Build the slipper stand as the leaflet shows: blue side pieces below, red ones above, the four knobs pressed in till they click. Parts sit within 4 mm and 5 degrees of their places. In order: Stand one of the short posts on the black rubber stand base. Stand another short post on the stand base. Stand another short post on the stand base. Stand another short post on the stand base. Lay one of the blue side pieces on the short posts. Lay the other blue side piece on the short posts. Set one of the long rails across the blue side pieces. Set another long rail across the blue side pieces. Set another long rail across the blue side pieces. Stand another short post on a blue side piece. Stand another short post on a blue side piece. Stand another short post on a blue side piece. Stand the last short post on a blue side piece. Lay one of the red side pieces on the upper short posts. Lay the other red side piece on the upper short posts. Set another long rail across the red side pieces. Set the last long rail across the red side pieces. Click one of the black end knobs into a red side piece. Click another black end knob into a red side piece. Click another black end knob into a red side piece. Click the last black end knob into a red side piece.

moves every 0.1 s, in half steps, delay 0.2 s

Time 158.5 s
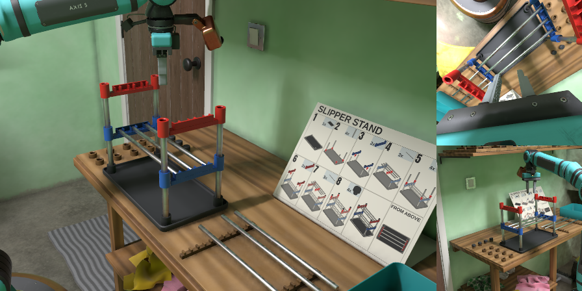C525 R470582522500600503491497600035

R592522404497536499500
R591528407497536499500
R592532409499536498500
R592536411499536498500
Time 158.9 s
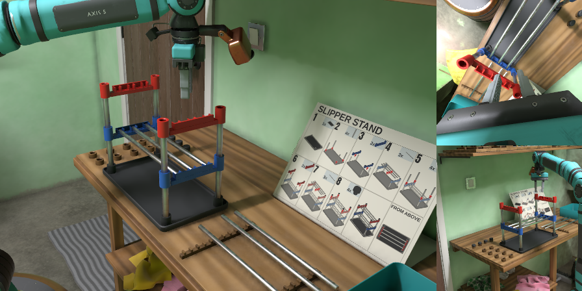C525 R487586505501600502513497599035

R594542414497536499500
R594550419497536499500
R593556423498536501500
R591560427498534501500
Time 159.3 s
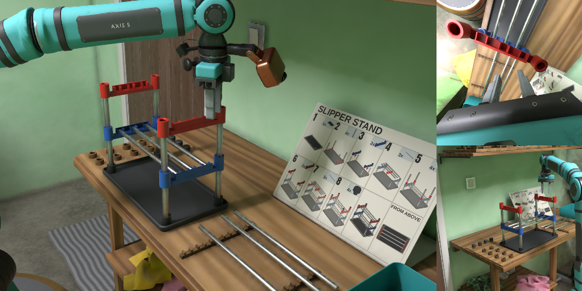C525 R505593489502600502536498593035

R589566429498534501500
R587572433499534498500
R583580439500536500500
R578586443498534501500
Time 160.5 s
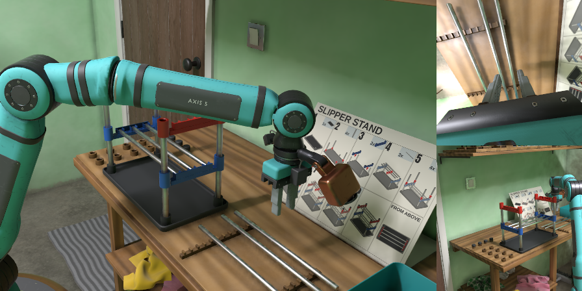C525 R542639462499600500580500560035

R498504501
hold
hold
hold
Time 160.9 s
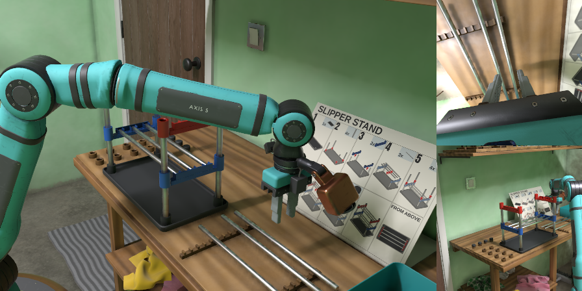C525 R542642462500600500581500559035

hold
hold
R497496503
R498496505
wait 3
R496510502500500500496
R496528502
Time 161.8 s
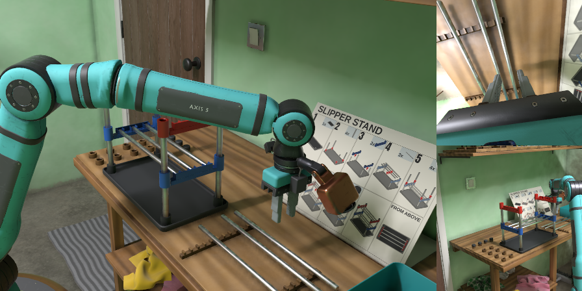C525 R542642462500600500581500559035

R498556501
R498576501
R498580501
R496570502
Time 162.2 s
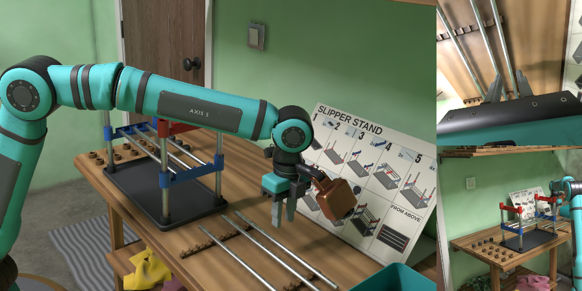C525 R542649462500600500581500559031

R496548502500500500500
R496530502
R498512501
R498504501
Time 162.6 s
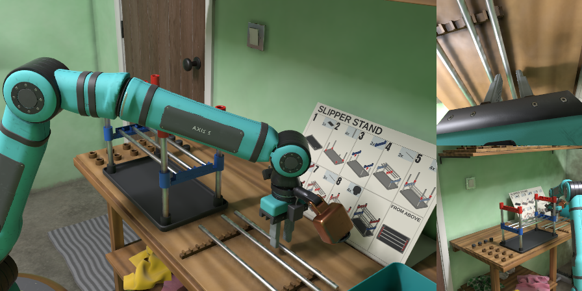C525 R542661462500600500581500559031

hold
R498498501500500500470
R498496501
hold
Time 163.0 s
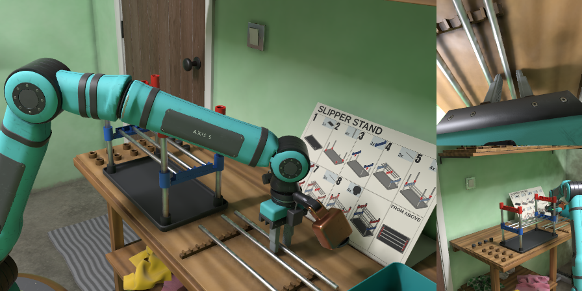C525 R542662462500600500581500559031

hold
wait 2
R499482503
R499464503
R499430509
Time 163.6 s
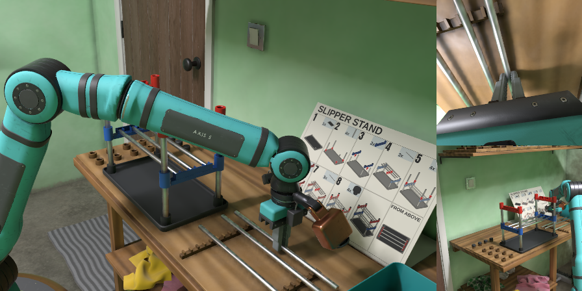C525 R542662462499600500581500559011

R498404516501500497500
R495388535500500496500
R493384551501500493500
R491386565501502491500
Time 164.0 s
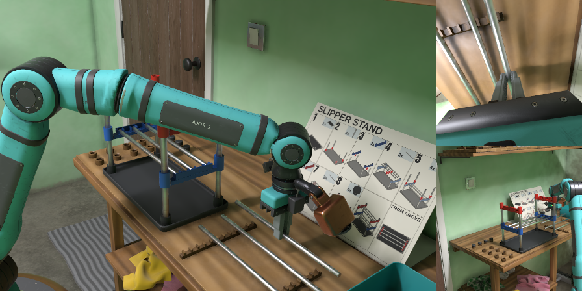C525 R542650464500600501581499559011

R488392575502502490500
R483400583502500490500
R479404587503500488500
R471408591505500487500
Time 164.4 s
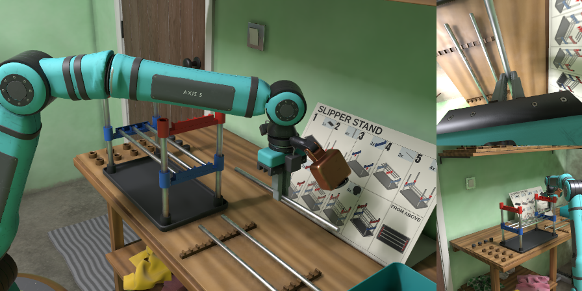C525 R540630476506600501581495558011

R466412593504500485500
R457416594505500487500
R451420595505500487500
R441424592507500486500
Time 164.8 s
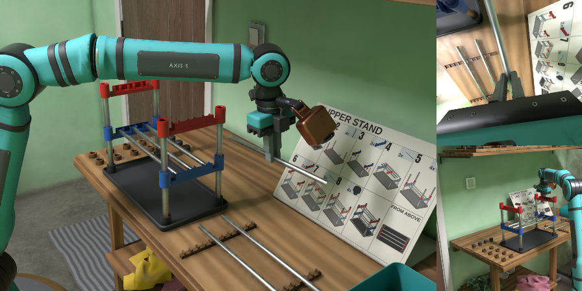C525 R535613492514599503580487558011

R434428589507500486500
R425434584508498488500
R419438580509498490500
R410444575509498492500
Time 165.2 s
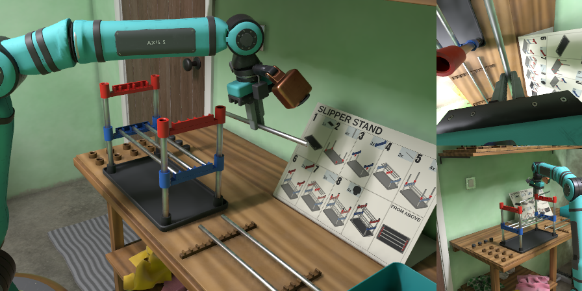C525 R525600509523597507579478557011

R401448568508498494500
R391458560507498497500
R385464551
R379472543503498503500
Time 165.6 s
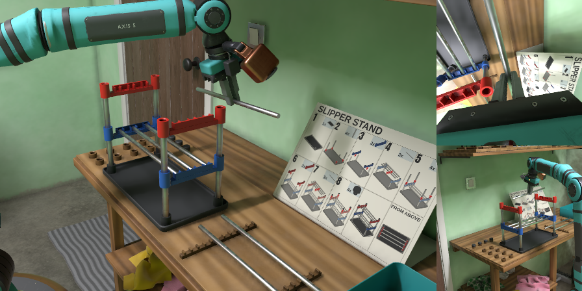C525 R508590523528595512577471557011

R375478534503498507500
R369490525499498513500
R370500516495498519500
R383512506488500527500
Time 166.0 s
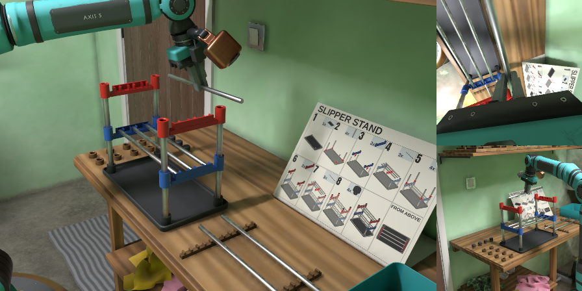C525 R486586531526596514577471557011

R406518499483500531500
R438522496483500531500
R463518494483498527500
R482516494488498518500
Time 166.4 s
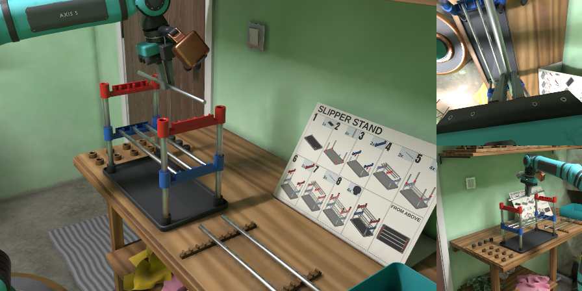C525 R466588532511599507580487558011

R492516497493500509500
hold
hold
hold
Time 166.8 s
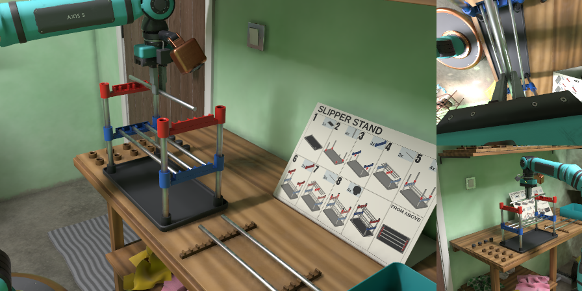C525 R463592532500600500581500559011

hold
hold
R499500498
R498500496
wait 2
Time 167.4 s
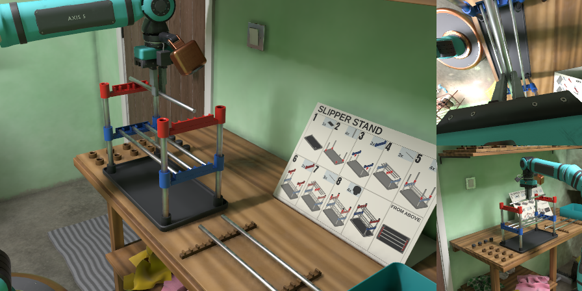C525 R463592531500600500581500559011

hold
R499498498
R499502498
R497506497501498502500
R497510497
R497510497
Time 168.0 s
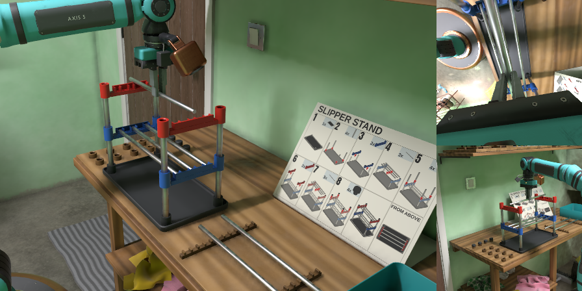C525 R463593531500600500581500559011

R497512499
R497512499
R497510499
R497510499
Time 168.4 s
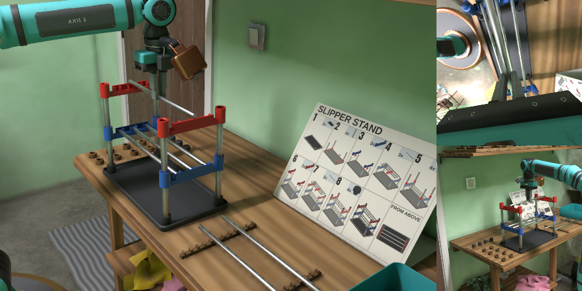C525 R463595531499600500580500560011

R497510499
R497512499
R499508498
hold
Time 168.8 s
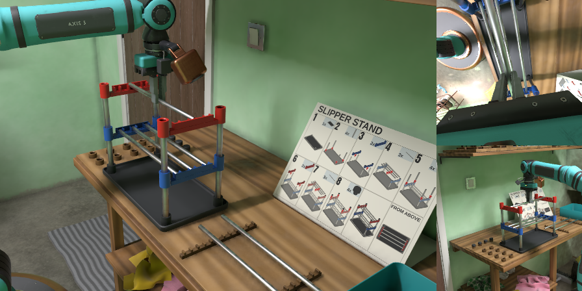C525 R463598531499600500580500560011

hold
hold
R498498501500500500523
hold
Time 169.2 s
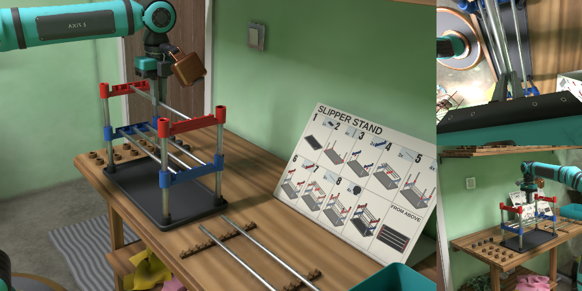C525 R463599531499600500580500560011

hold
R497498499
R497494499
R497480499
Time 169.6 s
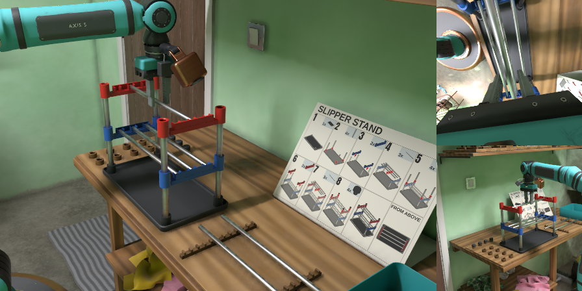C525 R463599531499600500580500560034

R503464492
R519450474
R539444453
R559450429
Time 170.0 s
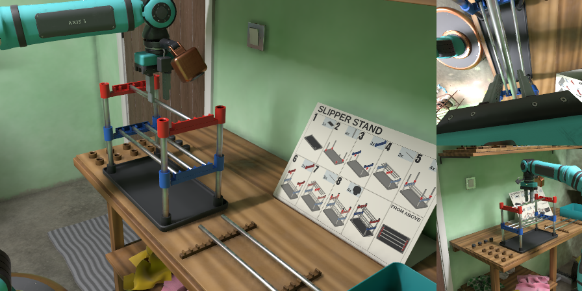C525 R464593530500600500580500560034

R572462413
R581480405
R585494403
R587508402
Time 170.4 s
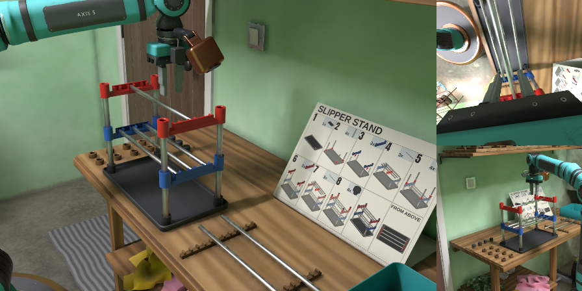C525 R476586515499600501580500560034

R586520405500502500500
R586530407
R583538410
R582546413
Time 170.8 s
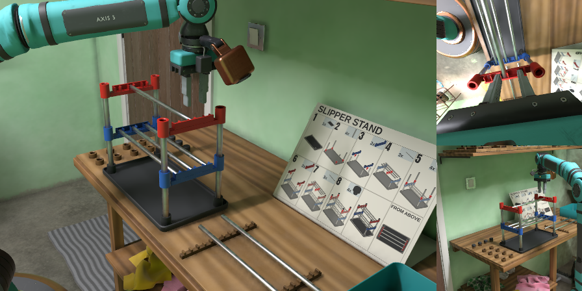C525 R493589498499600502581500559034

R581554414
R580562416497500499500
R577568420
R574574425
